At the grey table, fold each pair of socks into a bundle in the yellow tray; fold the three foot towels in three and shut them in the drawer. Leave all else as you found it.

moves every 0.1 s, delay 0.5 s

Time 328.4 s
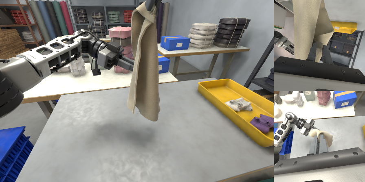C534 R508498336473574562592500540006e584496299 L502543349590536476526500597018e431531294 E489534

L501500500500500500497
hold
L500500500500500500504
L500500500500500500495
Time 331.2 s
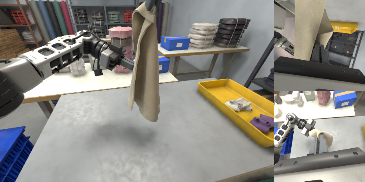C534 R508498336473574562592500540006e584496299 L504543349590537476526500597003e431531294 E489534

hold
hold
hold
hold
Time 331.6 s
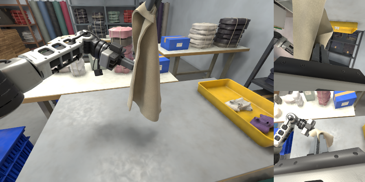C534 R508498336473574562592500540006e584496299 L504543349590537476526500597003e431531294 E489534

hold
hold
hold
hold
hold
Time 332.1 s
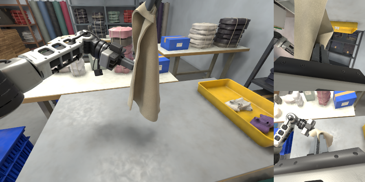C534 R508498336473574562592500540006e584496299 L504543349590537476526500597003e431531294 E489534

hold
R499501502500499499500 L490500500501498502500
R497502504499498498500 L480499500503496505500
R495502506498497498500 L470498499504495507500
R496503507498496497500 L465498499504494509500e466486487
R496503508497496497500 L463497499505493510500e466483485
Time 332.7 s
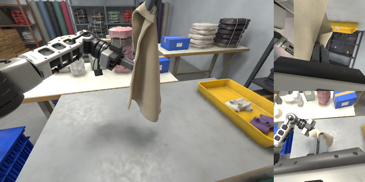C534 R508498336473574562592500540006e584496299 L504543349590537476526500597003e431531294 E489534

R495503508497496497500 L463496498505493510500e469483484
R495503508498496497500 L463492497505493510500e471485482
R496503508498496497500 L465488497505493510500e475482481
R496503508497497497500 L467484496506494510500e479481482
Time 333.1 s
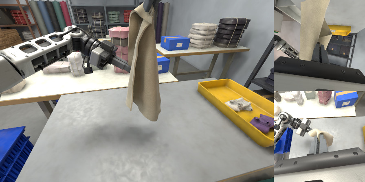C534 R507499338473576559590498543006e582496300 L492543349587547485519497598003e418528290 E489534

R496504508497497497500 L468482496506494510500
R495504508497496497500 L469480496505493510500
R496503508497496497500 L470478496505492510500
R496503508498496496500 L473475495505492510500
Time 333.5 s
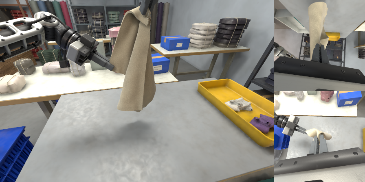C534 R505501342473580554587496548006e579496302 L476540347580560499509491599003e405520282 E489534

R495503508498496496500 L476473495505493510500
R495503508497496497500 L480470495506493511500
R496503509497496497500 L483468496506492511500
R495503509497496497500 L486467496506492511500
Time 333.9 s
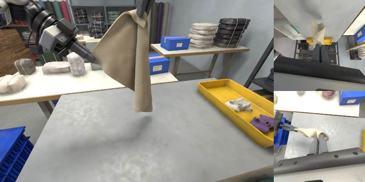C534 R502502346475584548585495553006e574497303 L462531346570571512500483599003e398512275 E489534

R495503508497497497500 L488467496505493510500e507475488
R496503507498497497500 L492473496504494508500
R498502505499498498500 L494480497504496506500
R499501503499499499500 L497490499502498503500
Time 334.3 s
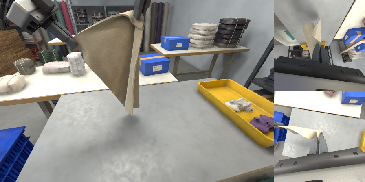C534 R500504349476587543581493559006e569496305 L453518344555579526492474596003e397503268 E489534

hold
L500500501
hold
hold
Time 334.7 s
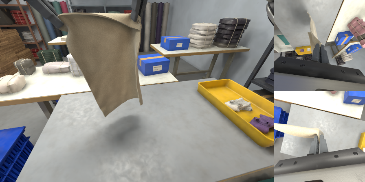C534 R499505352478589539578492562006e565496306 L449506342542583536488466593003e399494264 E489534

E507498
E525494
E544489
E547488
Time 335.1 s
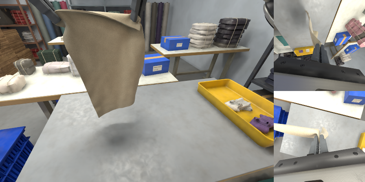C534 R499505353478590538578492562006e565496306 L448506342542584536487466593003e400494264 E489534

E533492
hold
hold
hold
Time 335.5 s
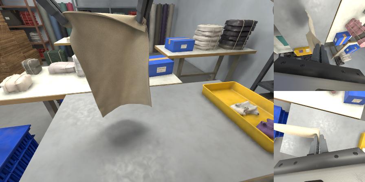C533 R509506352482590540583492555006e571497300 L458506346545584532495466594003e403494272 E493533

hold
hold
hold
hold
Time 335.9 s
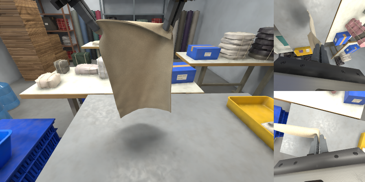C531 R523506350486590542589492546006e578497291 L471507350548584527506466594003e408495283 E500532

hold
hold
hold
hold
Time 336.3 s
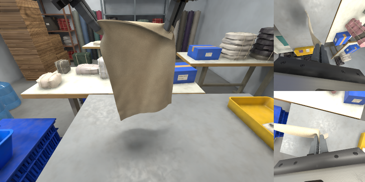C531 R523506350486590542589492545006e578497291 L472507350548584527506466594003e409495283 E500532

hold
hold
hold
hold
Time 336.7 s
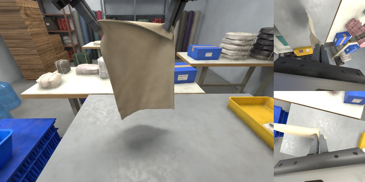C531 R523506350486590542589492545006e578497291 L472507350548584527506466594003e409495283 E500532

hold
hold
hold
hold
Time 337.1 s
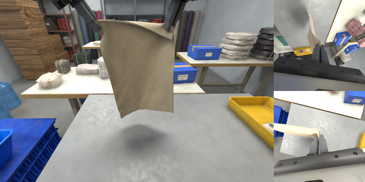C531 R523506350486590542589492545006e578497291 L472507350548584527506466594003e409495283 E500532

hold
hold
hold
hold
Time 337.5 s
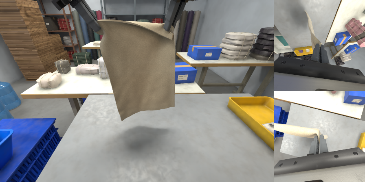C531 R523506350486590542589492545006e578497291 L472507350548584527506466594003e409495283 E500532

hold
hold
hold
hold
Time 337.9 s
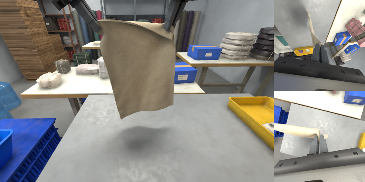C531 R523506350486590542589492545006e578497291 L472507350548584527506466594003e409495283 E500532

hold
hold
hold
hold
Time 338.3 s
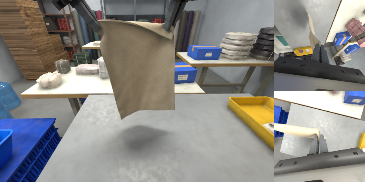C531 R523506350486590542589492545006e578497291 L472507350548584527506466594003e409495283 E500532

hold
hold
hold
hold
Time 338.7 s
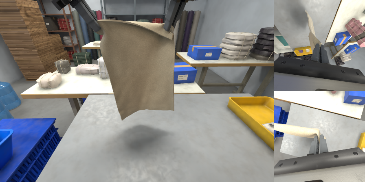C531 R523506350486590542589492545006e578497291 L472507350548584527506466594003e409495283 E500532

hold
hold
hold
hold
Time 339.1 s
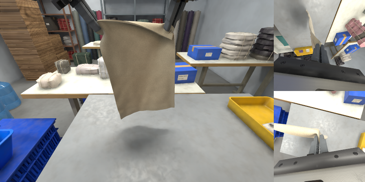C531 R523506350486590542589492545006e578497291 L472507350548584527506466594003e409495283 E500532

hold
hold
hold
hold
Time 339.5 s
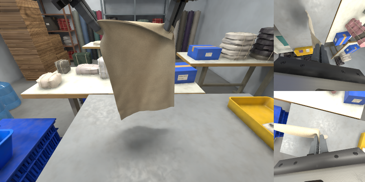C531 R523506350486590542589492545006e578497291 L472507350548584527506466594003e409495283 E500532

hold
hold
R499502491 L499500491499499501500
R498503480498500499500 L498501481497499502500
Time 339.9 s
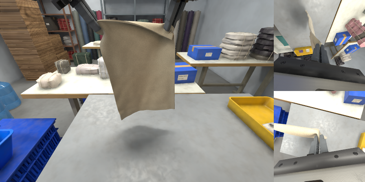C531 R523506350486590542589492545006e578497291 L472507350548584527506466594003e409495283 E500532

R497504471497500499500 L497501471496499502500
R496505467497500499500e511497493 L497502466494499503500
R496506465497500499500e511497492 L497502465493499503500
R497506464496500499500e511494490 L497502464493499503500
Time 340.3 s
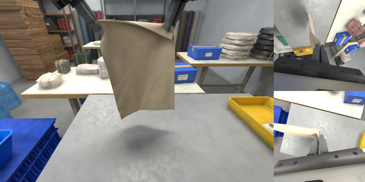C531 R523507349486590542589492545006e579497291 L472507348547584526506467594003e408495282 E500532

R498506464496500499500e511491487 L497503464494498503500
R498506464496500499500e510493489 L498503464494498503500
R499507464496500500500e510495490 L499502464493499502500
R500507465496500500500e511492486 L499502465493500501500
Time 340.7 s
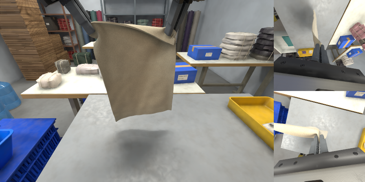C531 R521509335488591539589492545006e584496288 L471507334543588520506475597003e403494278 E500532

R500506464497500500500e510492486 L500503464493500501500
R500505463497499500500e508495489 L500503464493500501500
R500505464496499500500e507497492 L500502465494500500500
R500506465496500500500e506497493 L500503465494500500500
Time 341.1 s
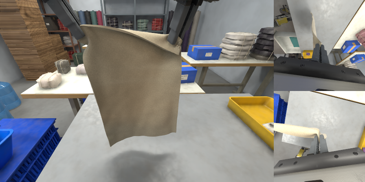C531 R521512319489593534589494545006e588493283 L470509319539591513504484599003e398493272 E500532

R500508465496500500500e506498493 L500505465493500500500
R501513468495500500500 L500508468491500500500
R501522480493500500500 L500517480489500500500e494506497
R500530493491499500500 L500526492489500500500
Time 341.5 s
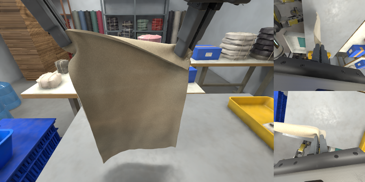C531 R521514305489595531589495546006e592491279 L469510305538592506504492600003e395493268 E500532

R500532504490499500500 L500530504490500499500
R500529511491500500500 L500529512491500499500
R500523520494500500500e500513511 L500523521494501500500
R500516528496500500500e498510510 L500517529496500500500
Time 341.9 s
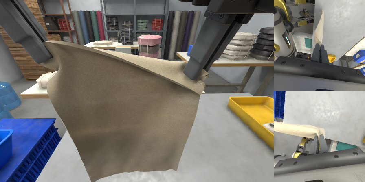C531 R521519291489596525589498546006e594490276 L470513291539592496504503600003e391494264 E500532

R500512531497500500500e496510510 L499513532496500500500
R500512531497500500500e494511511 L499512534496500500500
R500512531497500500500e493510511 L500512533
R500513531497500500500 L500513532498500500500
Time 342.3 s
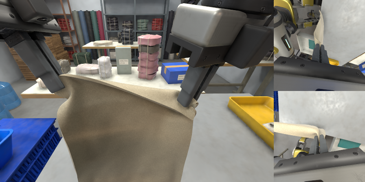C531 R521533295489599511589505546006e596498281 L470526295539590482504518598003e390500269 E500532

R499514530498500500500 L499514532
R499515530498500500500 L499515532
R500515530 L499515532e514503514
R500515531499500500500 L500515532
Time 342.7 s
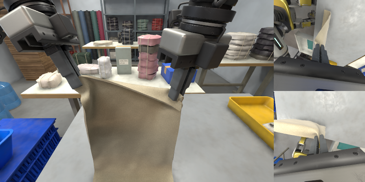C531 R521538307489599506589507545006e594502285 L470531307539589477505523597003e394502275 E500532

R500515530499500500500 L500516532
R500516530499500500500 L499517531
R500516530e489507508 L500517531502499500500
R500517530501500500500e488506508 L500518532505499501500
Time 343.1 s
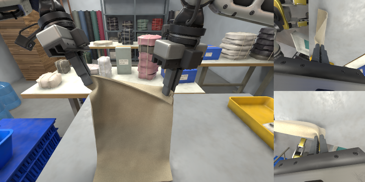C531 R521545322490599502589508545006e590507291 L469538323539589475505525597003e401504284 E500532

R500517530502500500500e490512508 L499518532506500501500
R499518529502500500500 L499518532506500500500
R499519528502500500500 L500520531506500500500
R500521527503500500500 L500522528507500500500
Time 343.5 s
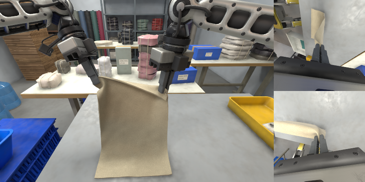C531 R520552335490599500589509545006e585511295 L469546337539589477504524597003e408508291 E500532

R500526524504500500500 L500526524509500500500
R500530520505500500500 L499529519510500500500
R500532516506500501500 L499531514511500500500
R500531513506500501500 L500530511512500500500
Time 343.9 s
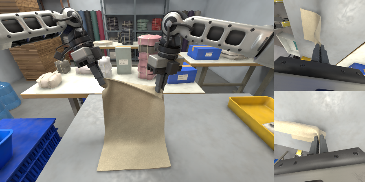C531 R520560348490599502589508545006e579516299 L469554351539591484504515599003e415512296 E500532

R500526509505500500500 L500525508510500500500
R500519506504500500500 L500517506507499500500e493503497
R500509503 L500509503504499500500e497500499
L500502501502500500500e498499499
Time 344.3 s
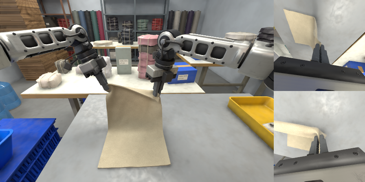C531 R520572357489599509589505546006e577523301 L469567360539592497505501600003e414518297 E500532

R500500500
hold
hold
hold
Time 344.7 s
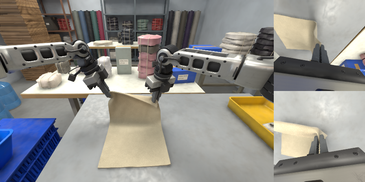C531 R520581360489598515589503546006e578527302 L469575363538592508504490599003e411520296 E500532

E500508
E500529
E500554
E500567
E500557
hold
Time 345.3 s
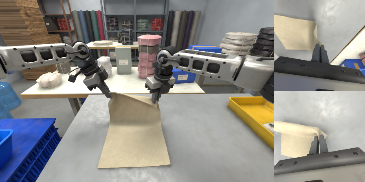C531 R520581360489598514589503546006e578527302 L469575363538592508504490599003e411520296 E500532

hold
hold
hold
hold
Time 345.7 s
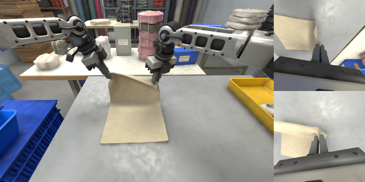C544 R520577362489598514589503546006e578523304 L469571365538592508504490599003e411516298 E500544

hold
hold
R501504502498500500500 L500506500503500500500
R501509505496500500500 L500513500506500500500
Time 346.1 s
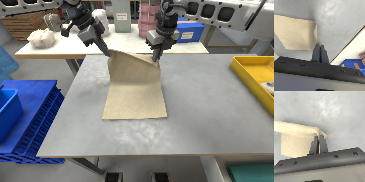C548 R520575363489598514589503546006e578521305 L469569366538592508504490599003e411514299 E500549

R501514506494500500500 L499520500509500501500
R501516505493501500500 L500522498511499502500
R501515500491501500500 L501519494512499502500
R500512495489500500500 L500515489513499502500
R500511491489500500500 L499512485513499502500
R500510489489500499500 L500511481513499502500
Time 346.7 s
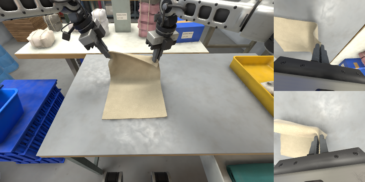C548 R520579365489599509589506546006e574523306 L469574366538591515504482598003e408516298 E500549

R500510487490500500500 L501511480511500502500e491490490
R500510485491500500500 L500512480508500502500e494493493
R501511484492500500500 L500513481507499503500
R500512484492500500500 L500513481507499503500
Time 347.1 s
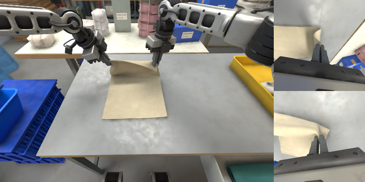C548 R521584364489599496589512544006e569527307 L469581362535589531504466594003e403515295 E500549

R501513485493500500500 L500515481506499502500
R500515486495500500500 L500517483505498502500
R500518488496500500500 L500519485503498502500
R500519490497500500500 L500519487502498503500
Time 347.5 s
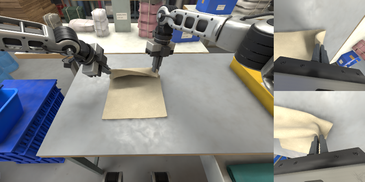C548 R521589357489597480589518542005e566531308 L469587352531583546504451587003e397512290 E500549

R500516492 L500516490
R501511494499500500500 L501511493501499501500
R501506497 L500505496
hold
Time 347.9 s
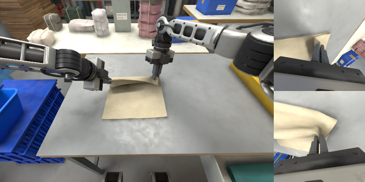C548 R521596351490595472589521540005e567535308 L469594345527581552504445583003e395518289 E500549

hold
hold
hold
R500502496 L499502497501500501500
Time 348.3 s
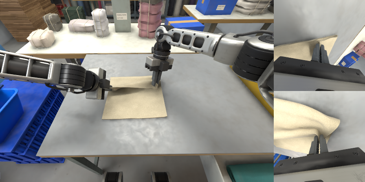C548 R521601348490595470589522539005e569537307 L470599341525581554504444583003e395522290 E500549

R501502493501500500510 L498503493501500502510e500499500
R502502495504501498506 L498503493498499502507
R504502499507502496507 L499501494495498503506
R503501500507503496500 L500501493492498503500
R504501499506504496507 L500500491491499502500e504494502
R504501499506503496500 L500501490490499502500e504496502
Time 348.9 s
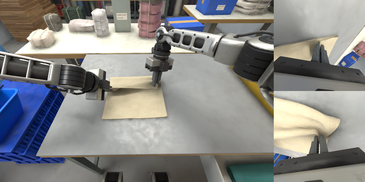C548 R521601347490595470589522540005e571537307 L469600340524581554505444582003e395522290 E500549

R504500500506503497506 L500501490490498502503
R504500500505504497500 L500501489489499502500
R504501499504504497506 L500501487488500502500
R504501499504503498500 L500502486487499502500
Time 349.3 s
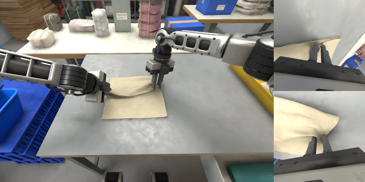C548 R522602346494598480591514538025e575535306 L469600337520586547505451587011e397519291 E500549

R504499499504504498500 L500500486487499502508
R503493497504507498500e507490498 L501494487488500501500
R501487495504509499500 L500488488489500500507
R500484494503509500500 L500485489490500500500
